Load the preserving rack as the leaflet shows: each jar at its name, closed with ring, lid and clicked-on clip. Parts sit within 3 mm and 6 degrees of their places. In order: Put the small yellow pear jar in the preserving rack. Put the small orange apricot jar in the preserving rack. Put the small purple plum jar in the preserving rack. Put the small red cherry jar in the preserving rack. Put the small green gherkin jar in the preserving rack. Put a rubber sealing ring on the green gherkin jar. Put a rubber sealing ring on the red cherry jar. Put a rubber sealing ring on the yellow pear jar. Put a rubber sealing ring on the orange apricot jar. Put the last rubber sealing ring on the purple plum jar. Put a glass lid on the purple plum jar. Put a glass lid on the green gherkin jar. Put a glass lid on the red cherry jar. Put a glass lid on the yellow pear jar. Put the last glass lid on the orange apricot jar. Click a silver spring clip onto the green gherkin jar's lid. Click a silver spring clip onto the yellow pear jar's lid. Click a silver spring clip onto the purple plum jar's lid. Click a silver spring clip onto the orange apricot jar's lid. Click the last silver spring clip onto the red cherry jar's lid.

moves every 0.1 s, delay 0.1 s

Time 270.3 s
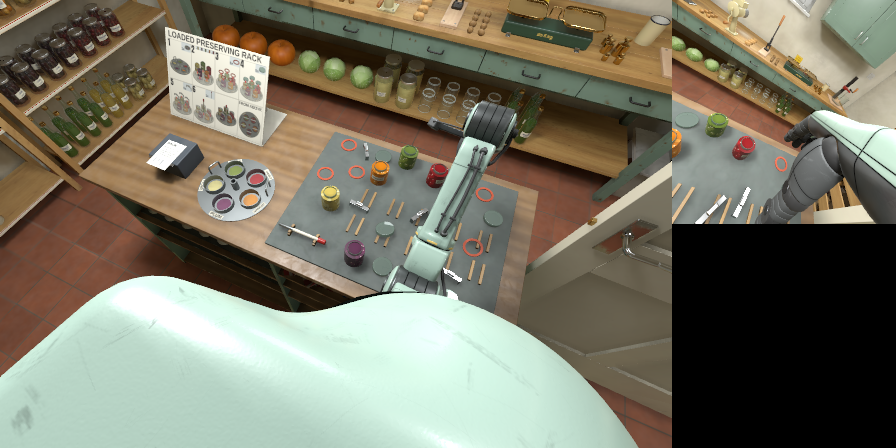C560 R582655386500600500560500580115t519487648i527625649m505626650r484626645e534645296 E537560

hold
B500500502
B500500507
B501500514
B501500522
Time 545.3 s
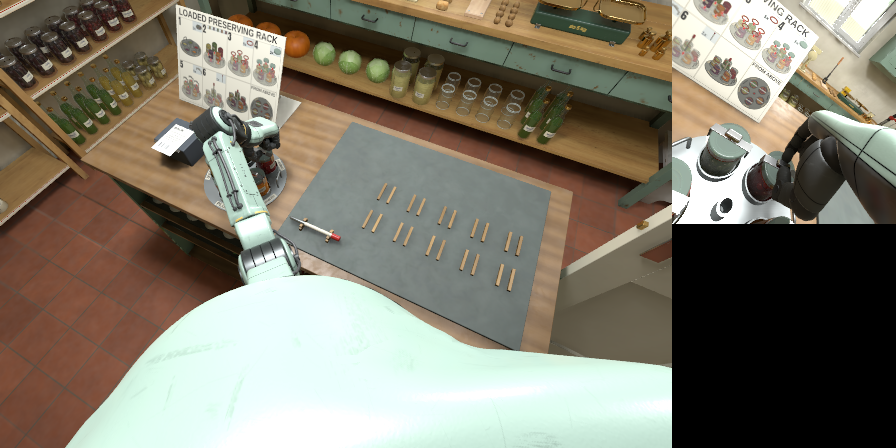C560 R446677416502600506551494586002t522541628i524570631m508554576r487551568e469639308 E483560

Rt500495500i499504500
Rt500495500i499505500
Rt500497500i499504499m500499502r500499502
Rt501500500m500499506r500498506
Rt500502500m500498509r500497508
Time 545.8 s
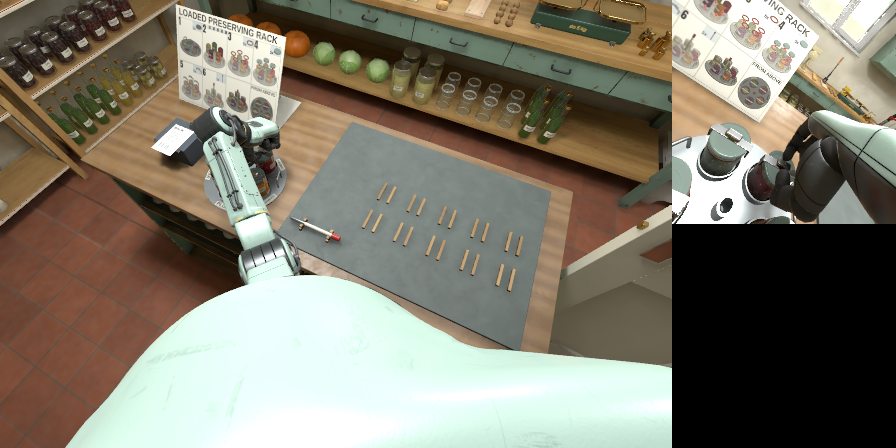C560 R446677416502600506551494586009t522536628i524574631m508554576r487551568e469639308 E483560

Rm500499509r500498508
Rm500500507r500500506
Rt500500501m500500503
Rm500500503r500500502
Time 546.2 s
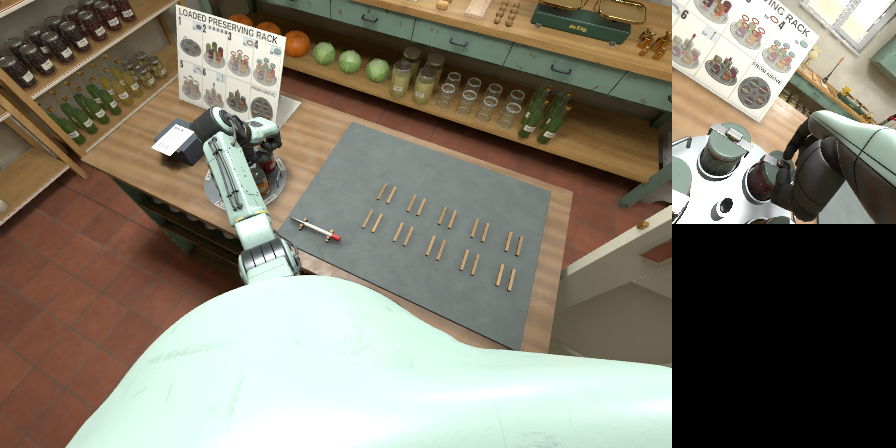C560 R446677416502600506551494586006t522538628i524575631m508552587r487548578e469639308 E483560

R500497500m500500502
R500489500
R502482498t501497500i500503500
R507480492500500502500t500494500i499506500
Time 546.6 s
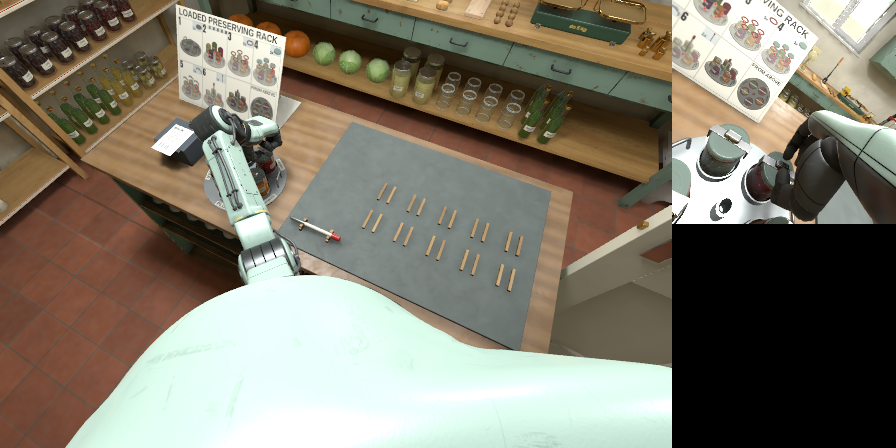C560 R446675416502600506551494586007t522538629i524575631m508552589r487548579e469638308 E483560

R514484485500499504500t500494500
R524491475500499506500
R531498467500500507500
R534503463500500507500
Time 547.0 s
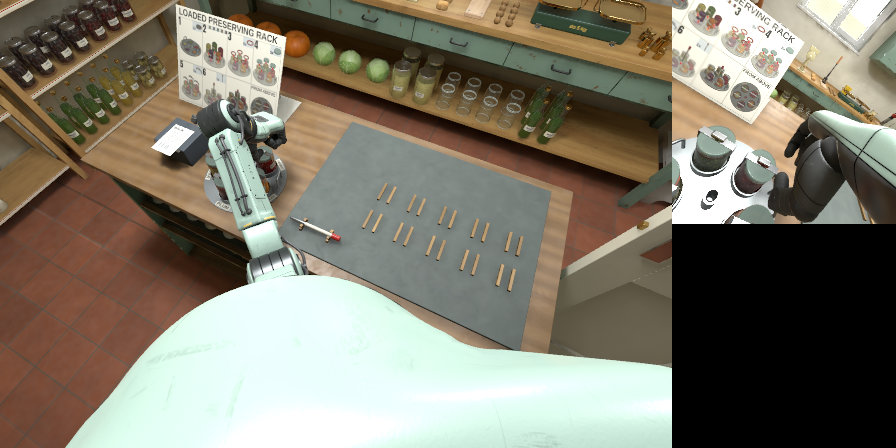C560 R452668410497600506550496586015t522532629i523581631m508552590r487548580e473643303 E483560

R535507462500499508500
R535510462500499508500
R535511462500499507500
R535512462500499507500
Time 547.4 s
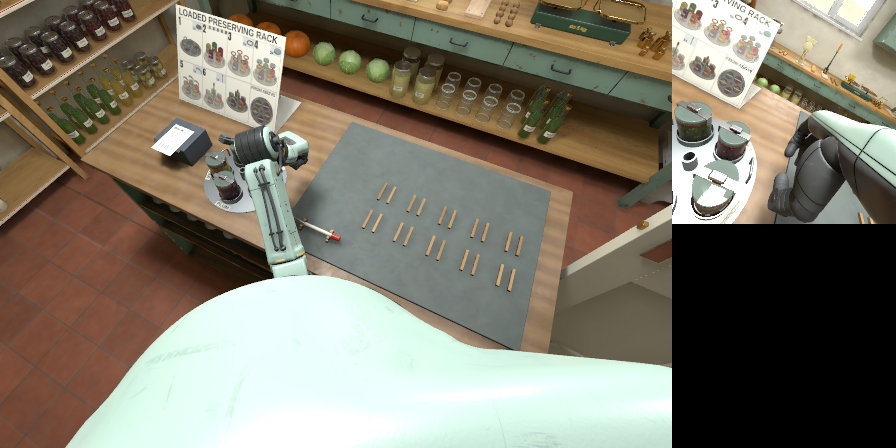C560 R466670394485599508550501587016t522532629i523581631m508552590r487548580e485654287 E483560

R535513463500500508500
R535512463500500508500
R534511463500499508500
R534511462500499508500
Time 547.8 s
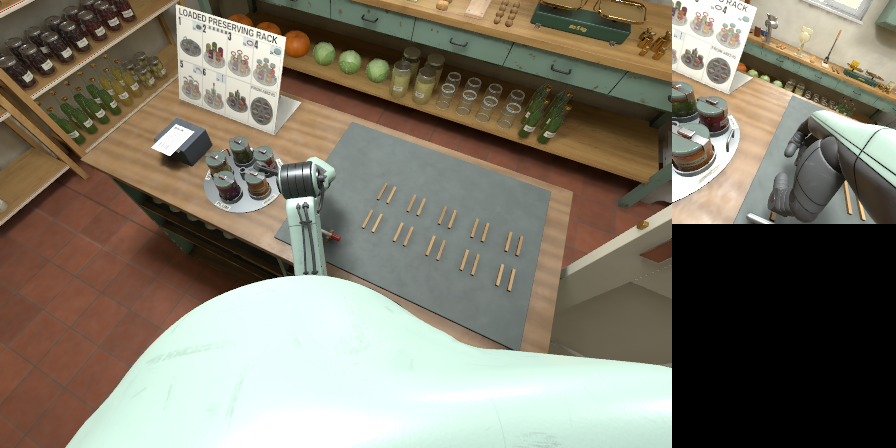C560 R481675377474596509549505587016t522532629i523581631m508552590r487548580e494661269 E483560

R535509463500499508500
R535507463500499507500
R532505465501500507500
R529505468501500506500
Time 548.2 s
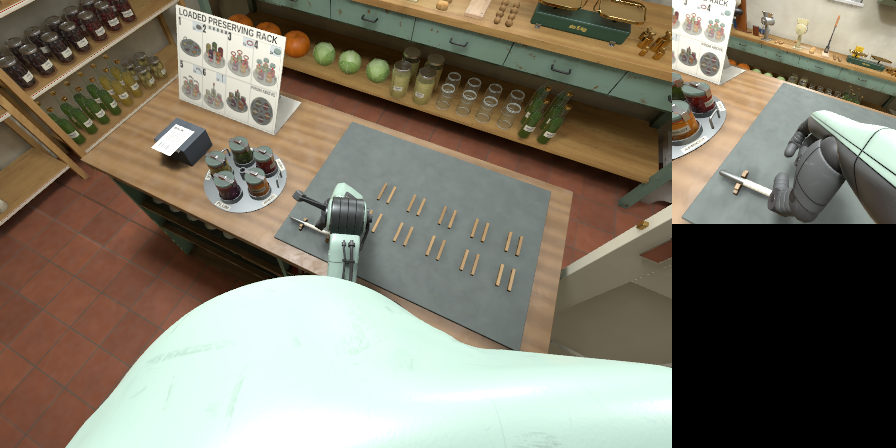C560 R494679363463592509546510588016t522532629i523581631m508552590r487548580e497663251 E483560

R523507475500500505500
R514511484499500503500
R507511492499500502500
R503507498
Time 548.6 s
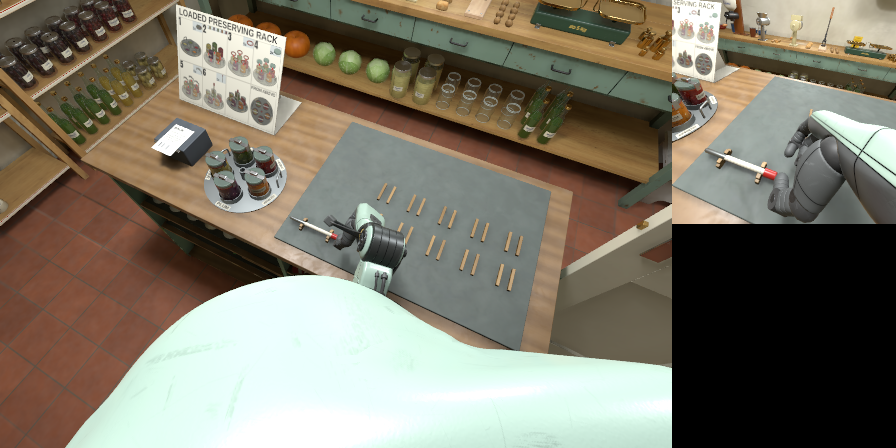C560 R505682350454588510545513588016t522532629i523581631m508552590r487548580e494663241 E483560

R501502500
hold
hold
R492505504t500501500i500499500
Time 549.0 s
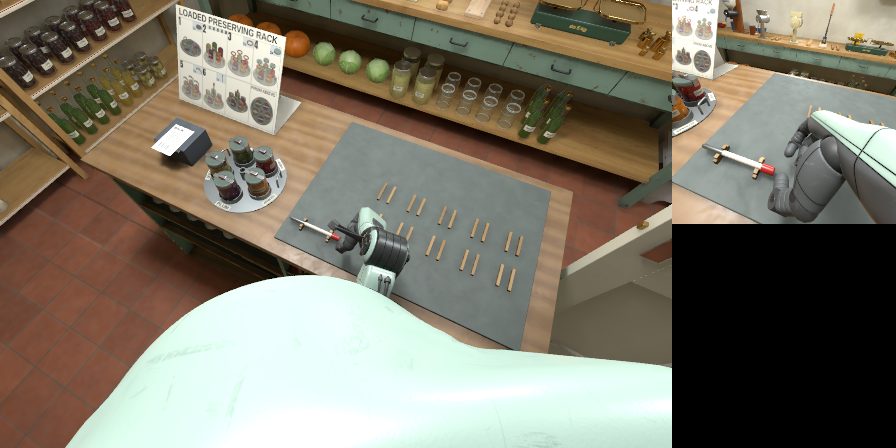C560 R506683349454588510545514588016t522532629i523581631m508552590r487548580e493663240 E483560

R485511507500499500500t501503499i501497499m500500499r500500499
R483517507t500501500i500498500m500501500r500500501
R486521506t500502499i500497499m500500499r500501500
R492519503t500505498i500495498m500500497r500501497
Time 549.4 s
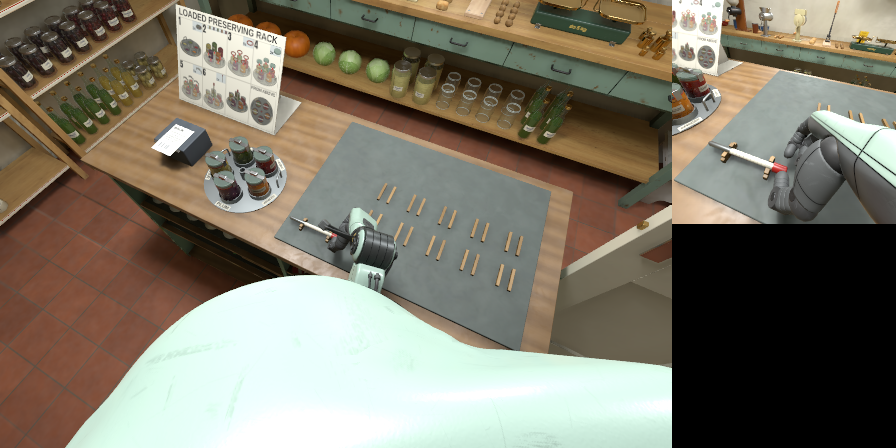C560 R500689352454588509544514589013t522533629i523579630m508553589r487548580e494663239 E483560

R498514501t500500501i500501500m500500501r499500500
R500508500t500499501i500502501r500499501
Rm500500502
hold
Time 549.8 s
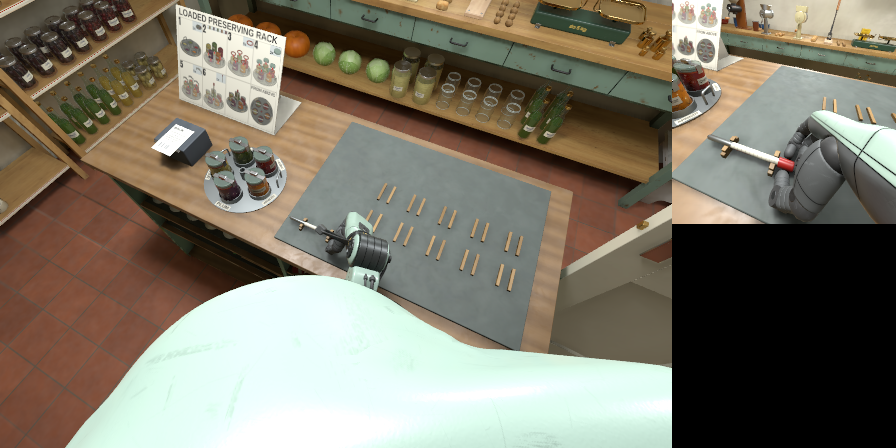C560 R499694352453588509544514589012t522534629i523579630m508553590r486548579e493662238 E483560

Rt500501500i500498500
Rt500505500i500495500
hold
Ri501495500
Ri501495500
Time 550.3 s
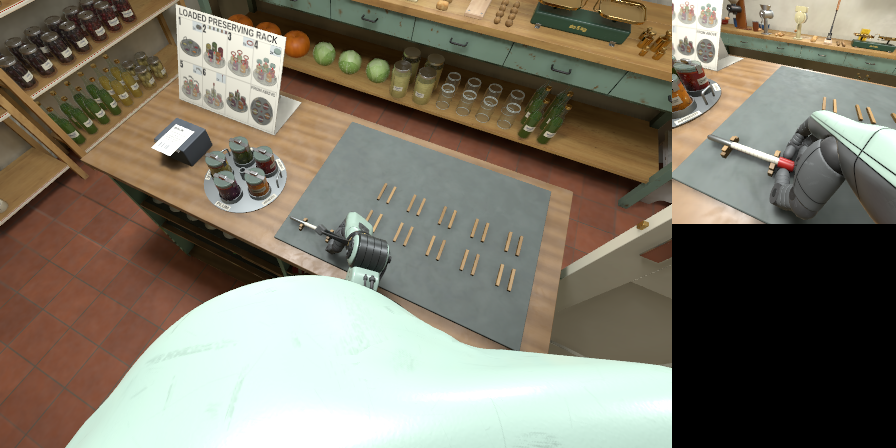C560 R499694352454588509544514589006t522538629i524575631m508552589r487548580e493662238 E483560

Rt500501500i501495500
Rt500501500i499500500
Rt500498500i500499500
Rt501503498i501494497m500500499r500501499
Rt501508496i502489495m500500496r500500496
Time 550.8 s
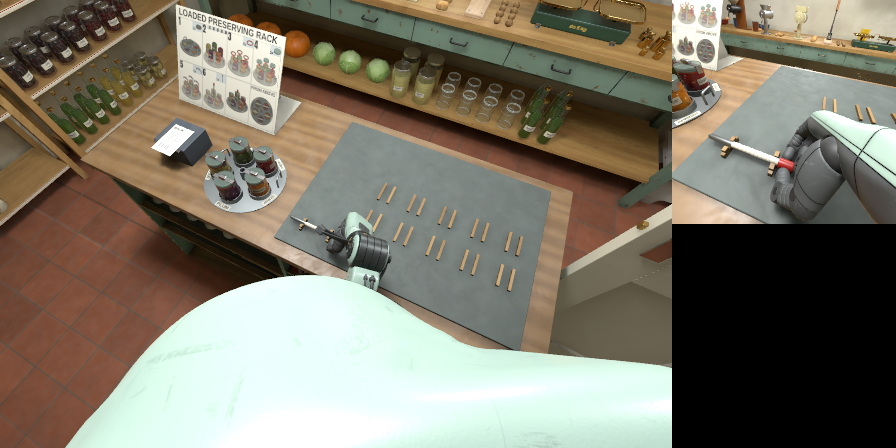C560 R499694352454588509544514589005t522538629i524572631m508552589r487548580e493662238 E483560

Rt501512494i502487493
Rm500500496r500500496
Rt501512495i502487494m500500496r500500497
Rm500500496r500500497
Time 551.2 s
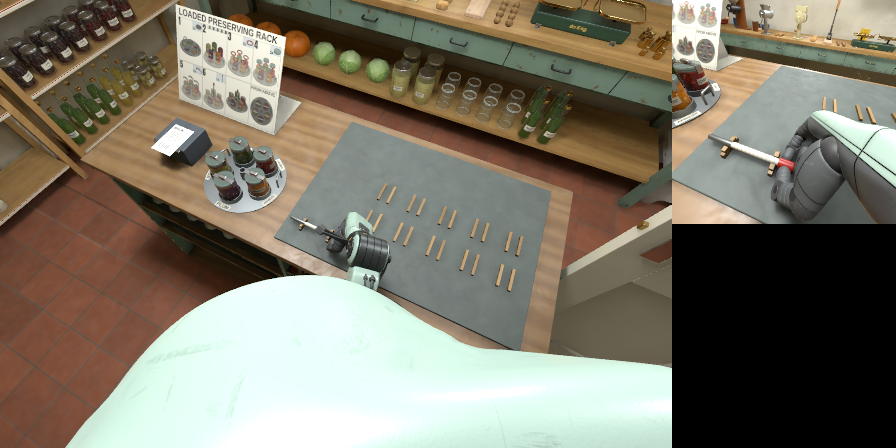C560 R499694352454588509544514589001t523541627i524570630m508552585r487548575e493662238 E483560

Rm500500496r500500497
R500498499m500500496r500501497
R500492499
R499484500500500499500i503487493m500500497r500501497
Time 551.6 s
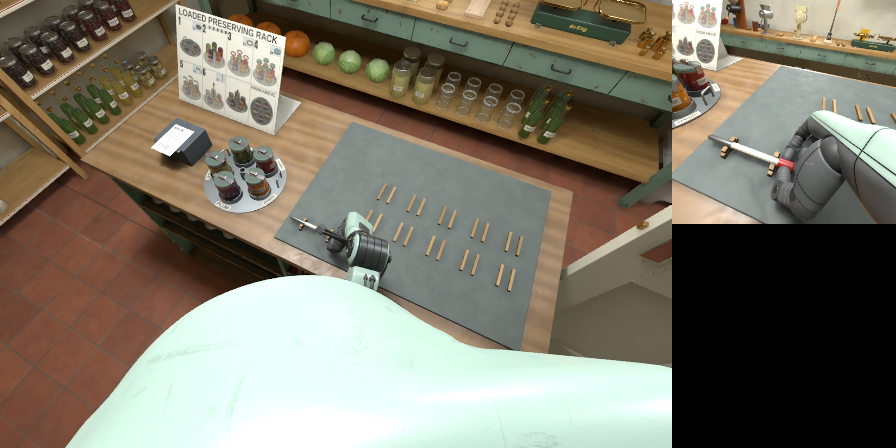C560 R499694352454588509544514589001t523541628i524570631m508553580r487549571e493662238 E483560

R495478504499499497500
R490476509497497494500m500501498r500501498
R482474515496494490500
R476472519494492486500m500501498r500502499
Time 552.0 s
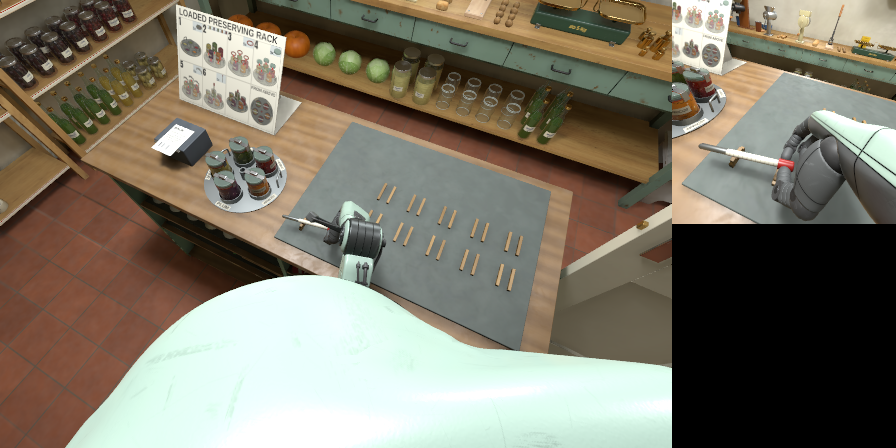C560 R496684355460591506543513589001t522541628i526569631m508553577r487550569e495663243 E483560

R474471521494492485500
R473470522494492485500
R473472522495492485500
R473473522495492484500
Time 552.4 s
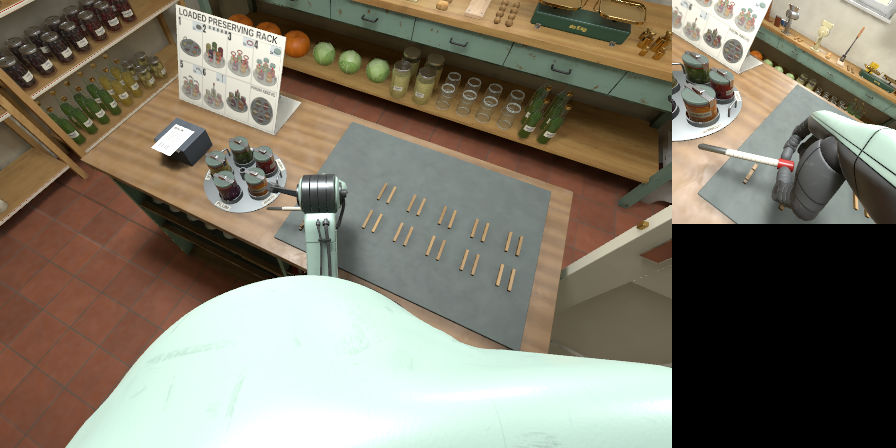C560 R486672363482598494535512593001t522541628i526569631m508554575r487552568e496662263 E483560

R473473521495493484500
R472474521496493484500
R472475520497492484500
R472476520497492484500
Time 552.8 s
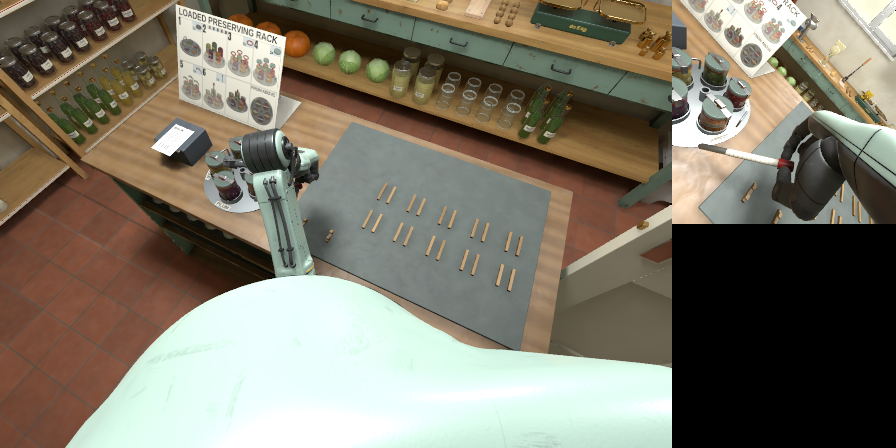C560 R475661372508599487527510596001t522541628i526569631m508554575r487552568e487656284 E483560

R473477520497492484500
R472478520498492484500
R472479520499493484500t503511495
R472480520500493484500
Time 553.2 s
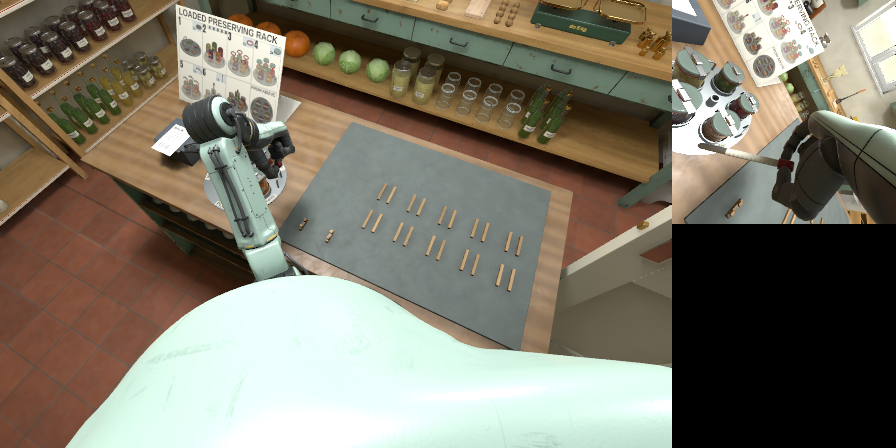C560 R464650381533593485518509598001t522541628i526569631m508554575r487552568e474647297 E483560

R473481520500493484500
R473483520500492483500
R472485520501492483500
R472486519502493484500
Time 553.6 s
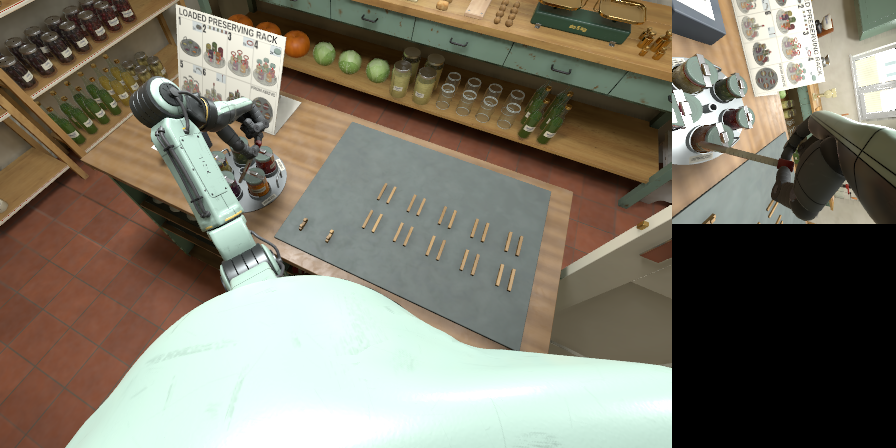C560 R453642390558581489509506599001t522541628i526569631m508554575r487552568e461638305 E483560

R472488519503493484500
R472490520503493484500
R473493520504493484500
R473496520505493484500
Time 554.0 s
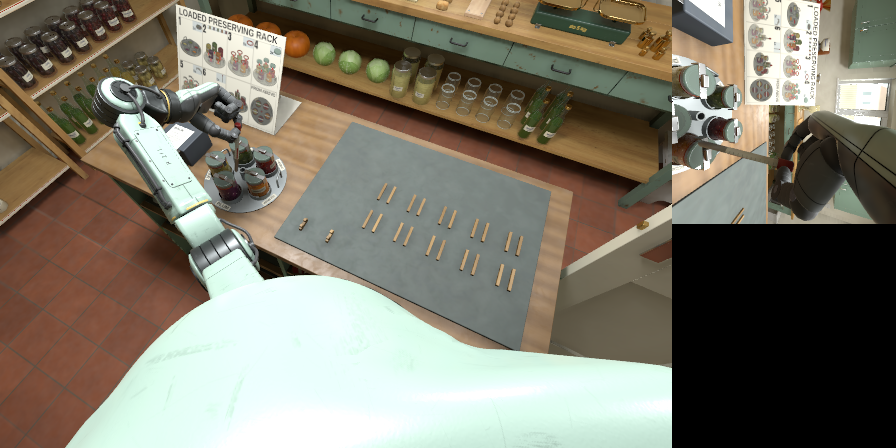C560 R442636399577564498501502600001t522541628i526569631m508554575r487552568e450630308 E483560

R475505518505493485500
R478513516504494487500
R488522510503496493500
R496528504
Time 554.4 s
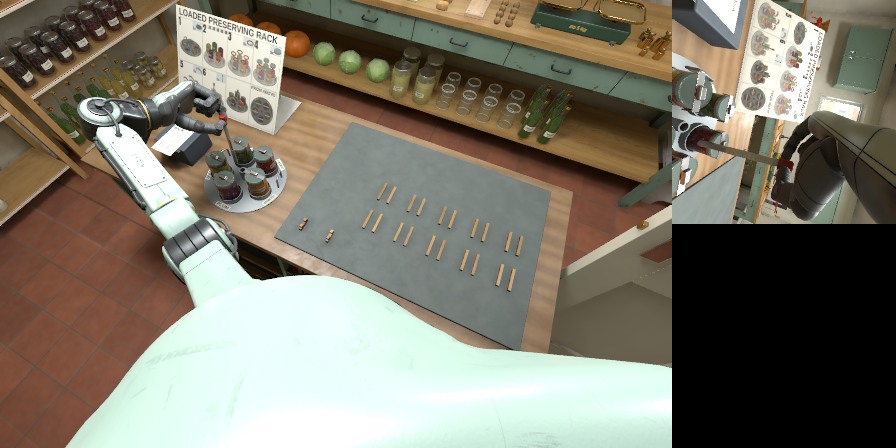C560 R432638407589546508492497600001t522541628i526569631m508554575r487552568e443622309 E483560

R501527501t504511495
R501521500
R501512500
R500504500500500500500
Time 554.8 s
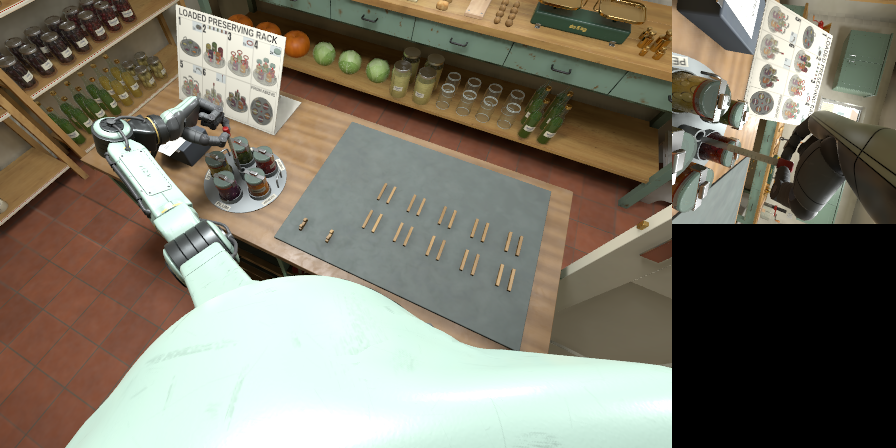C560 R431648408589546509491496600002t524541628i526569631m508554575r487552568e442623308 E483560

hold
hold
R501502502500500499500
R501505504500500498500
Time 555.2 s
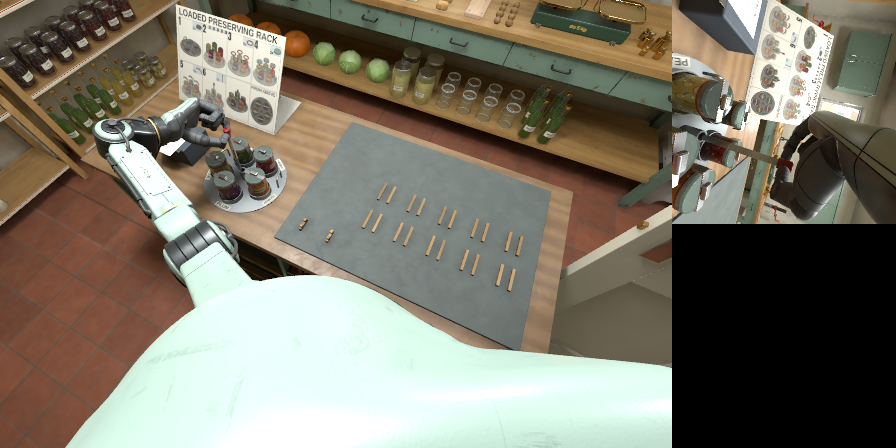C560 R431648408589545509491496600002t524541628i526569631m508554575r487552568e443623308 E483560

R500506503500500498500
R500505501
R500504500
R500504500
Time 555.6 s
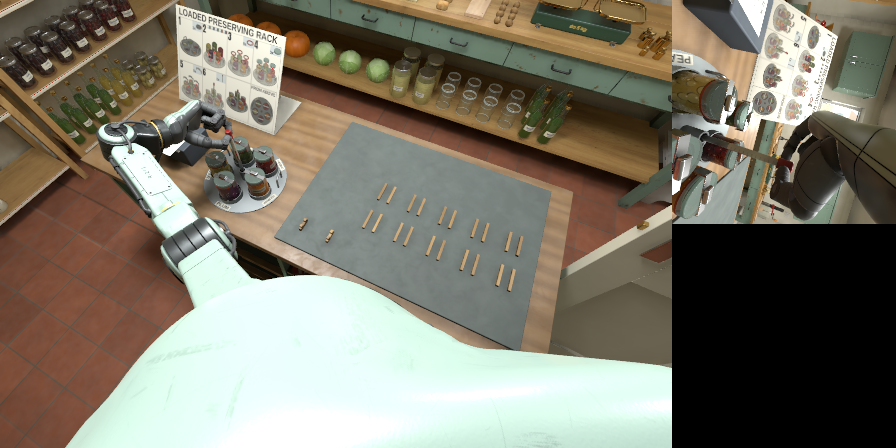C560 R432651409590543509492496600002t524541628i526569631m508554575r487552568e442622309 E483560

R500503500
hold
hold
hold
R500505500
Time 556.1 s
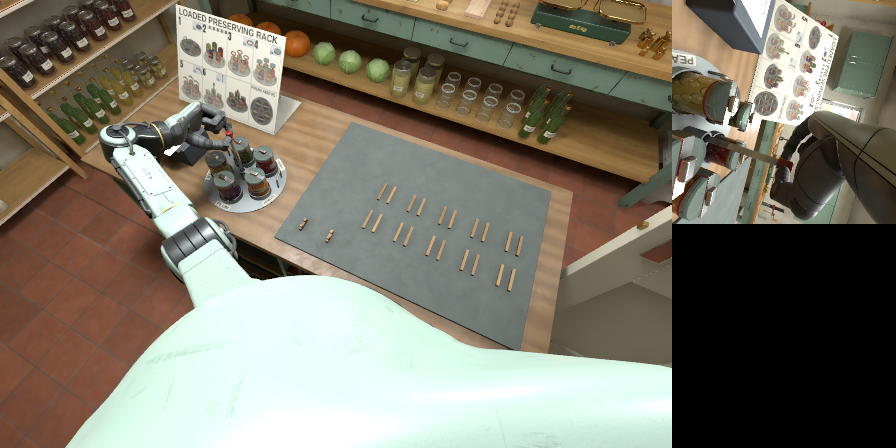C560 R432652409590543509491496600002t524541628i526569631m508554575r487552568e442622309 E483560

R499511500
R499514500
R500515499
R500513499
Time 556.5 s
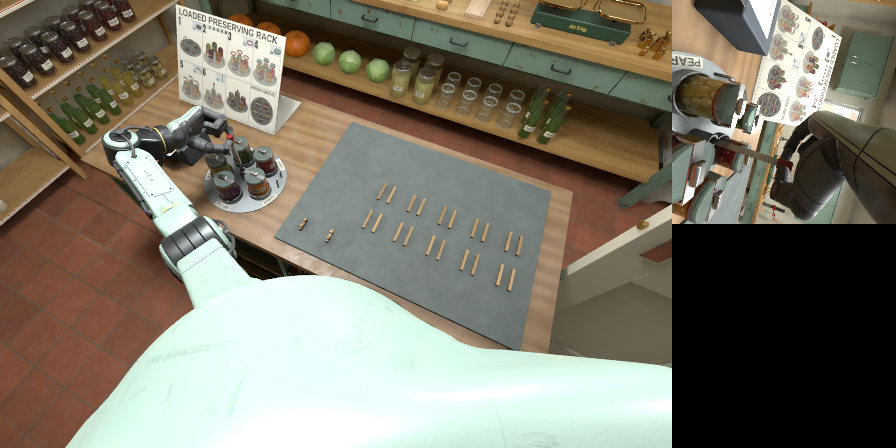C560 R431656409590543509491496600002t524541628i526569631m508554575r487552568e442621309 E483560

R500510500t502508496i501490494
Rt501503499i500496498
Rt500499500i500501500
hold
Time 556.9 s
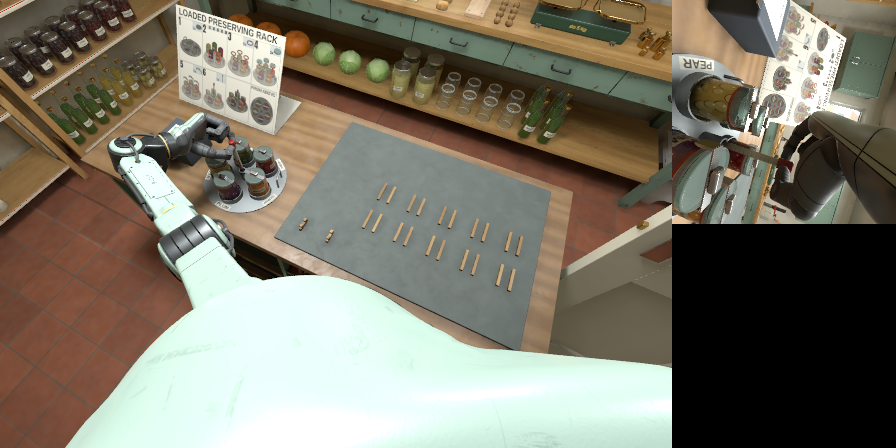C560 R431660409590543509491496600002t524540628i526569631m508554575r487552568e441621310 E483560

Rt500499500i500501500
hold
Rt500497500i500503500
Rt500493501i499509499m500499504r500499503
Rt500489502i498512499m500499507r500497507
Rt499493501i497508499m500500507r500497508
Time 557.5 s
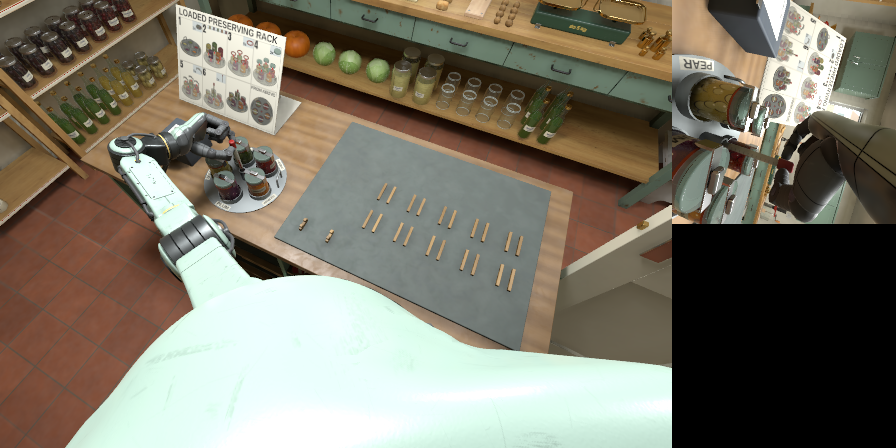C560 R431660409590543509491496600009t524536628i526574631m508553576r487551568e441621310 E483560

Rt499498500m500500507r500498507
Rm500500507r500500505
Rm500499506
Rr500500502
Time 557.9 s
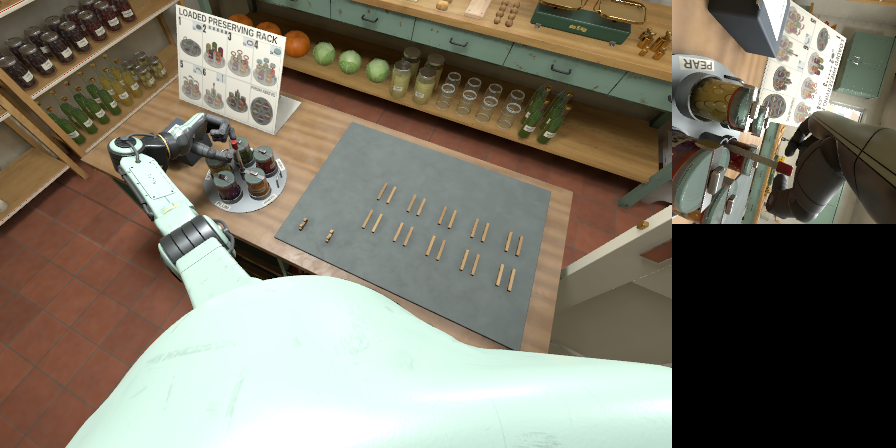C560 R431660409590543509491496600019t523530629i523582630m508553586r487548578e441621310 E483560

hold
hold
R493495499
R485488498t500498499i500502500
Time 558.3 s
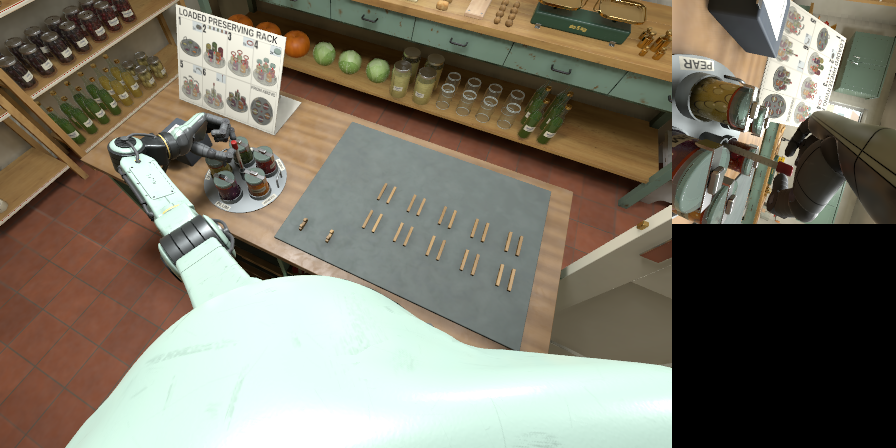C560 R431660409590543509491496600018t523530629i523582630m508552589r487548579e441621310 E483560

R479482498t499495499i499505500
R477477498t499492502i499508502
R474471497t497492506i498509506
R472469497500500500500t498494505
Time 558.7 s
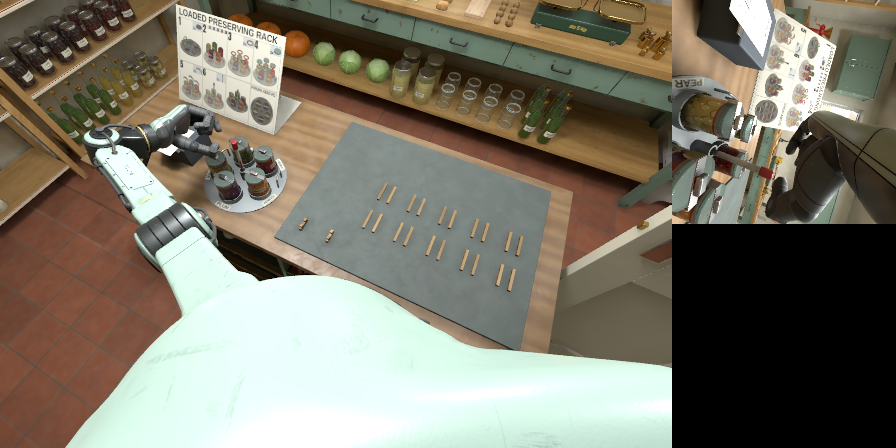C560 R422651408590543509491496600027t522524630i522589631m508552589r487548580e436613311 E483560

R476474497t498497504
R484482498
R493491499
R498497500
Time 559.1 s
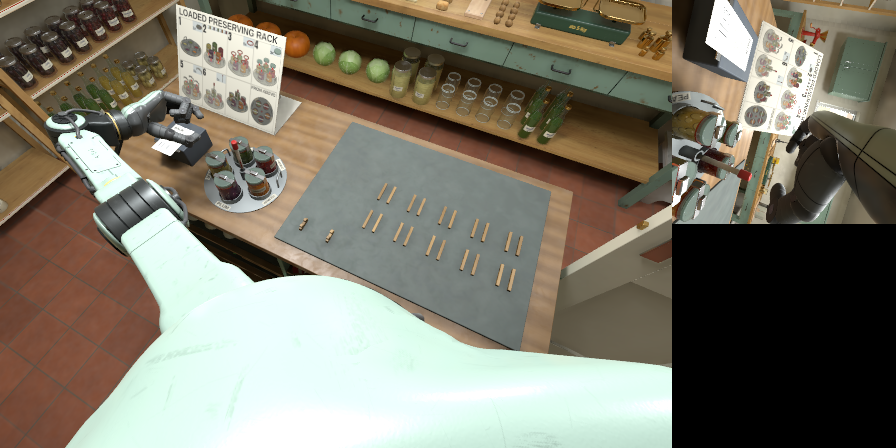C560 R413641407590543510491496600034t519520635i521593636m508552589r487548580e428600313 E483560

Rt501500500
hold
R501501500t501502496i500498497
R506506501t502505494i501495494
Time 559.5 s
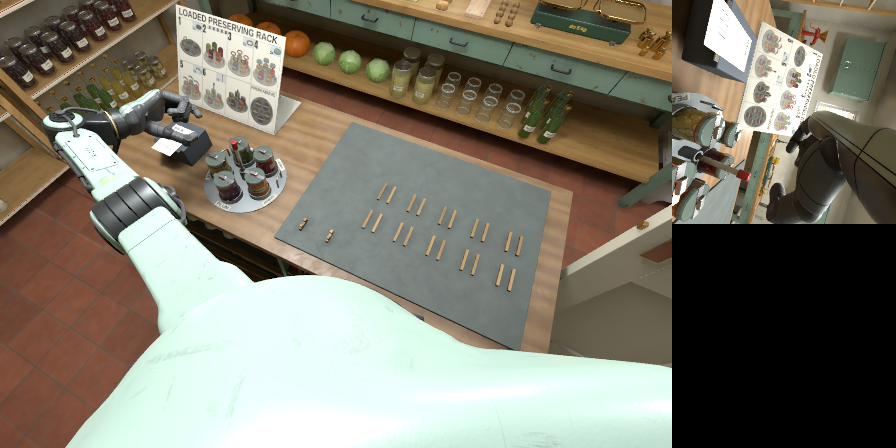C560 R413641407590543510491496600034t520520635i521593636m508552589r487548580e428599313 E483560

R513513501t502508495i502492495
R521522501t501510497i501491497
R526527502t500499500i500499499
R525524502t500500499i500498499m500500498r500500498
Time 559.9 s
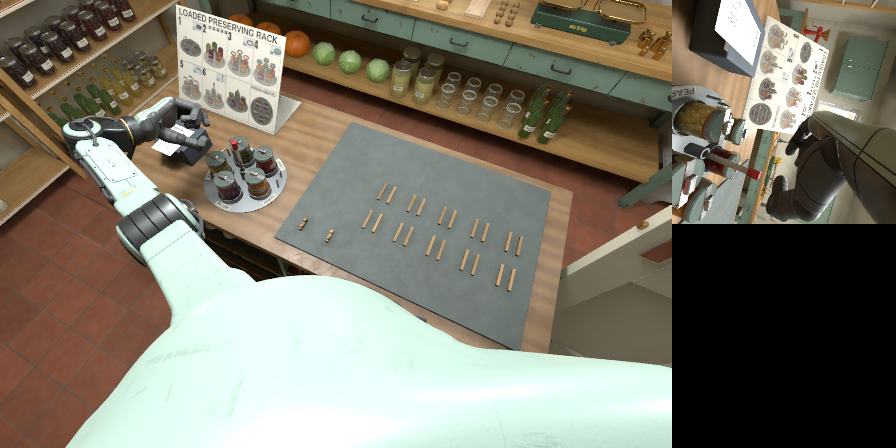C560 R419648407590543509491496600020t522529629i523584630m508552589r487548580e432608312 E483560

R519519501t500495499i500498500m500501501r500500501
R514514501t500501499i500496500r500500501
R511510501t500504500r500500501
R509507501
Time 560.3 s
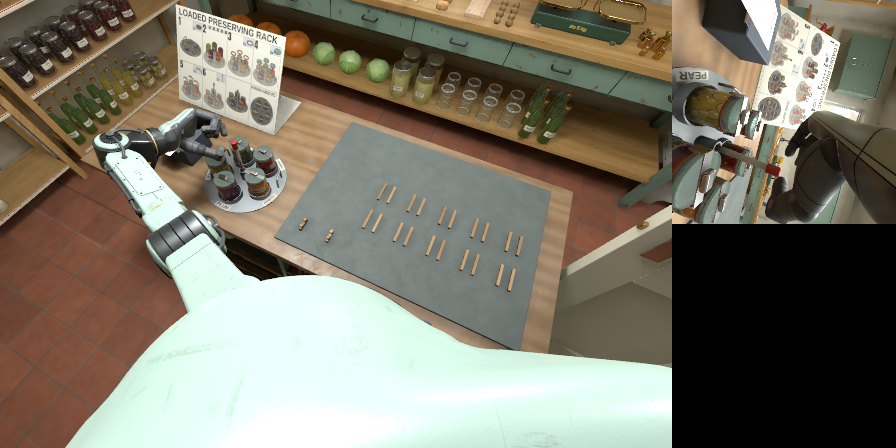C560 R427656408590543510491496600022t522526628i523582630m508553590r487548580e438618310 E483560

R510508500t500504500
R510507501t500501499i500497499m500500499r500500499
R509506501t500499500i500500501r499500500
R505503501t500499500i500500501r500500501
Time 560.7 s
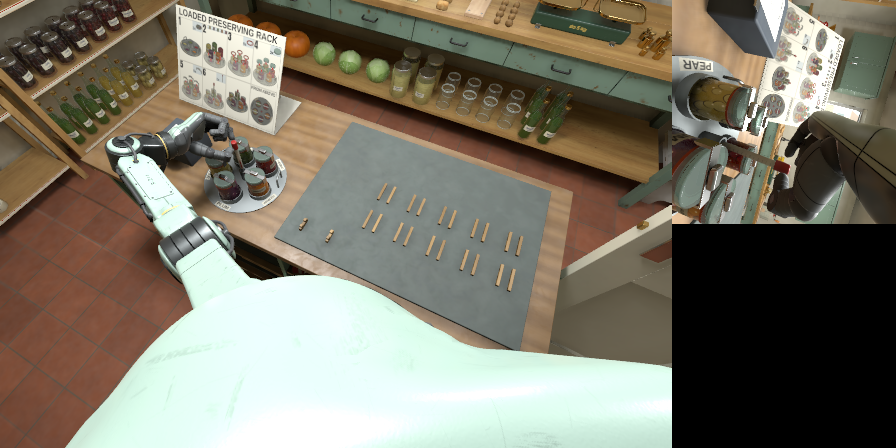C560 R431659408590543509491496600017t522531628i523580630m508553589r487548579e441621309 E483560

R502501500t500503500i500498500m500499499r500500499
Rt500502501i500501500m500500501r501500500
Rt500501500i500498500
Rt500503500i500496500r500500501
Rt500504500
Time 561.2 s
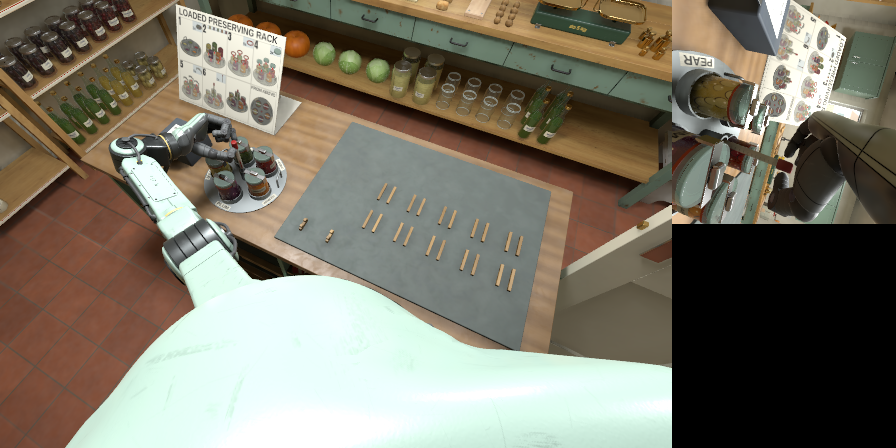C560 R432660408590543509491496600016t522532629i523580631m508553590r487548579e442623309 E483560

Rt500504500i501495500
Rt500503500i501495500
Rt500502500i501495500
Rt500502500i500495500
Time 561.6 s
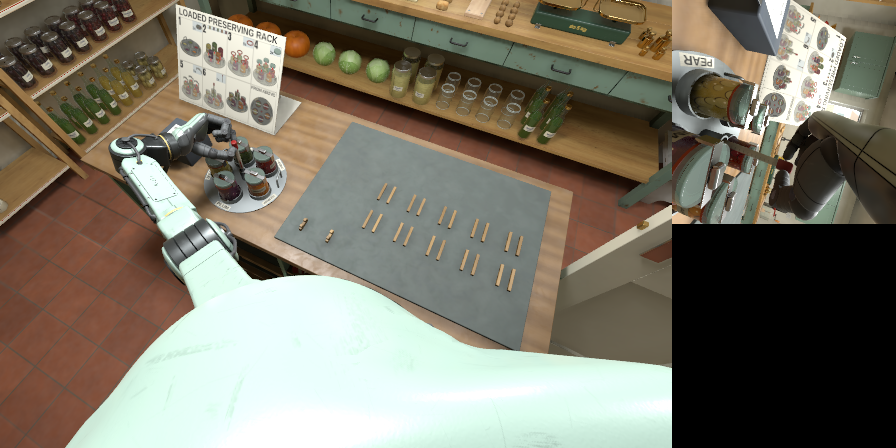C560 R432660408590543510491496600008t522536629i524574631m508553590r487548580e442623309 E483560

Rt500503500i500495500
Rt500503500i500495500
Rt500500499i500499499
Rt501502498i501497498m500500498r500500498
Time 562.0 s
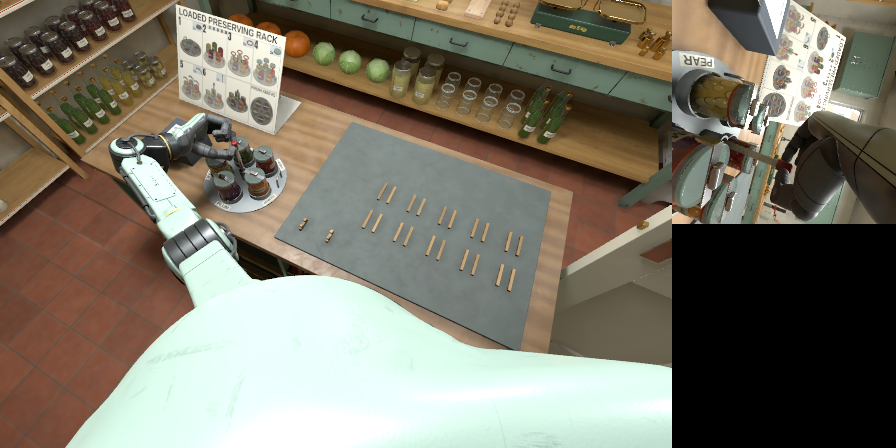C560 R432660408590543510491496600004t522538629i524569631m508553590r487548580e442623309 E483560

Rt501505497i501495497m500499496r500500496
Rt500507497i501494497
Rt500508497i501493497m500500496r500500496
Rm500500496r500500497
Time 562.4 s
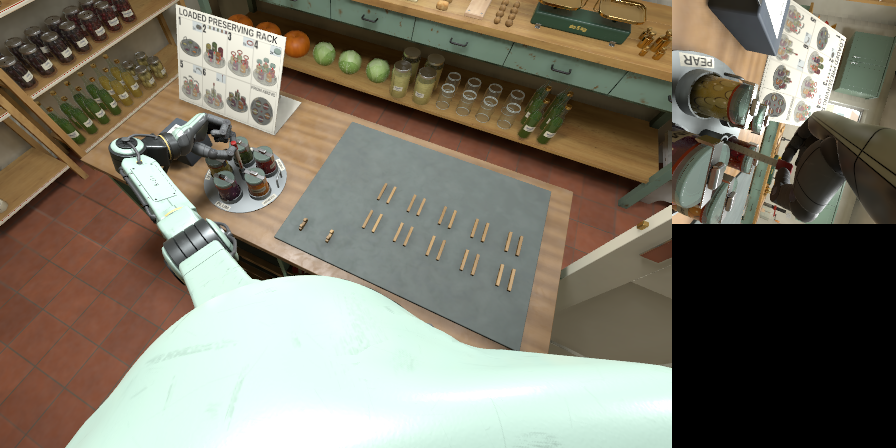C560 R432660408590543510491496600002t523539628i525568630m508552586r487548576e442623309 E483560

R500500500m500500496r500500497
Rm500500496r500500497
Rm500500496r500501497
R498500501499500499500
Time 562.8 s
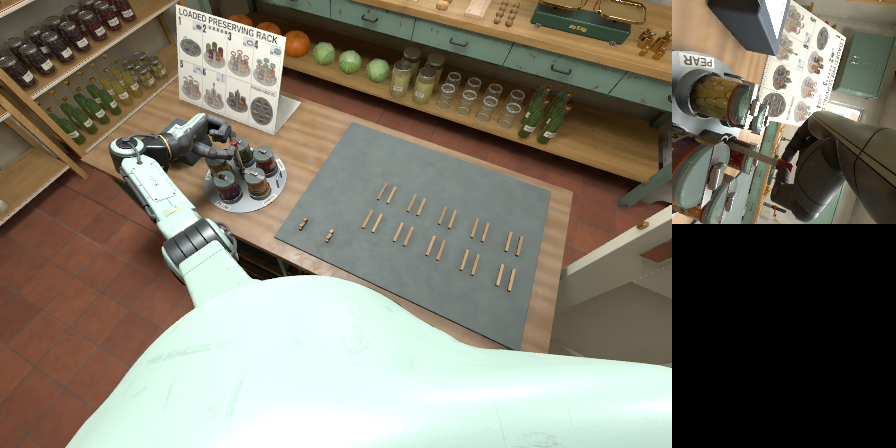C560 R432660408590543510491496600002t522539628i525568630m508552581r487548572e442622309 E483560

R497500502499500497500m500500496r500501497
R496501503498500497500
R496501502498500498500t501505498i501495497
Rt500502499i500498499m500500501r500500501
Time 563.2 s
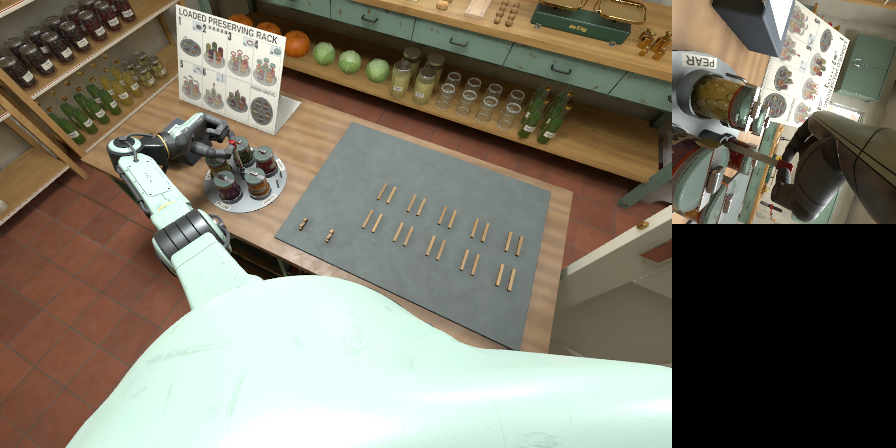C560 R431660409591540509491498600002t522539628i525568630m508553577r487550569e440618311 E483560

Rt500499500i500501500m500500502r500500502
hold
R500500501t500499500i500501500
Rt500499500
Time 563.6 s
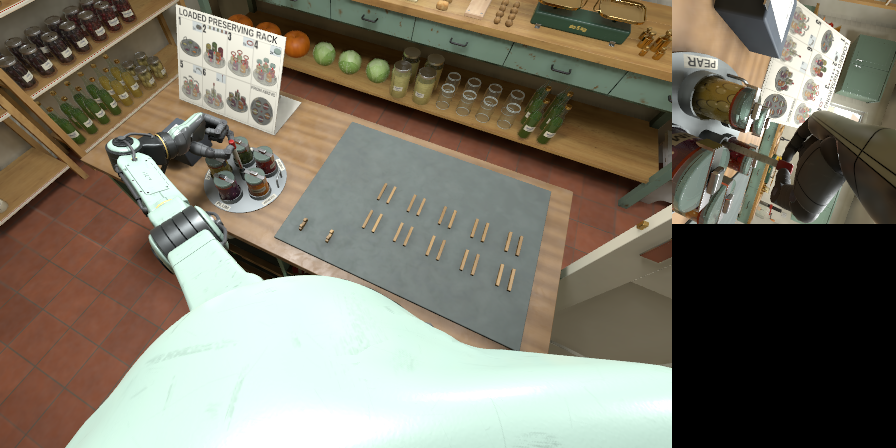C560 R431660409591540509491499600004t522538628i524570631m508553578r487550571e439617312 E483560

Rt500497500i499503500
Rt501493500i499509499m500500504r500499503
Rt500491500i498512499m500500507r500499505
Rt500494500i499509500m500500507r500499506
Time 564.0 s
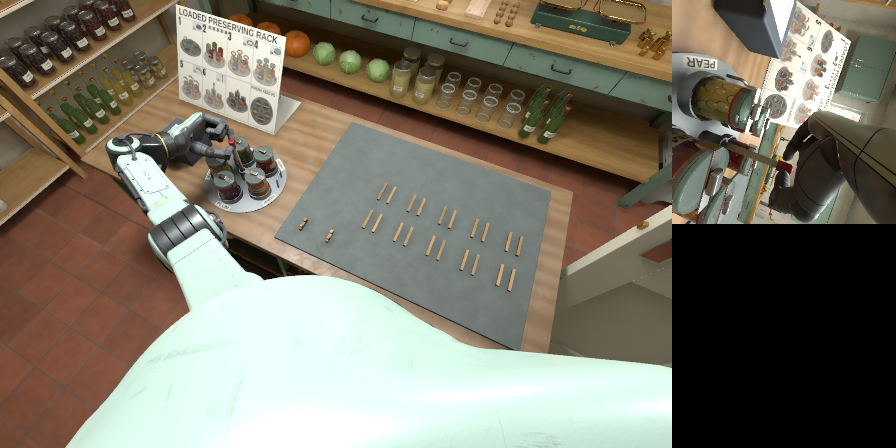C560 R431660409591540508491499600012t522533628i524575630m508552581r487549572e439616312 E483560

Rt500499501m500500506r500500505
Rm499500504r500500504
Rt500502500
Rm500500502
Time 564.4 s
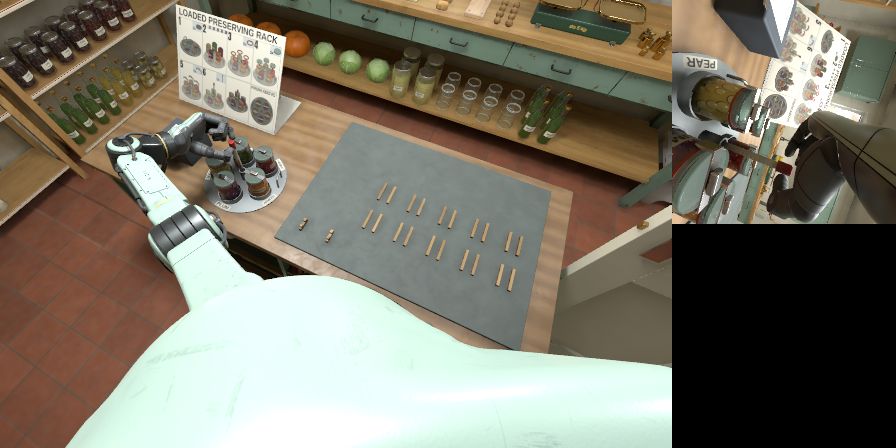C560 R431660409591540508491499600018t522530629i523582630m508552588r487549579e439616312 E483560

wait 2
R493495499
R486488498t500498500i500502500
R483481498t500494500i499505500
R482475498t499491502i498508502
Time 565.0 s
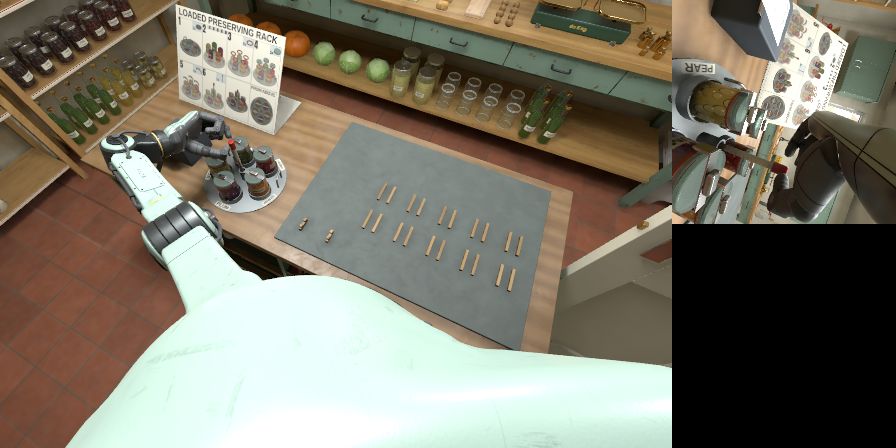C560 R428657409591539509491499600018t522530628i523582630m508552590r487549579e437613312 E483560

R481468498t497491506i498509506
R482464498
R486469498i499503503
R490479499t501499501
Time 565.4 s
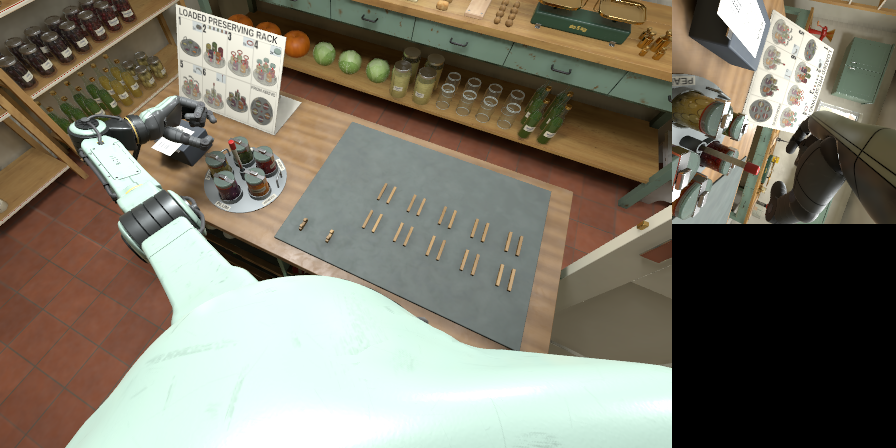C560 R420644408591540509491499600033t520520633i521593636m508552590r487549579e432606313 E483560

R495489500
Rt501500500
hold
hold
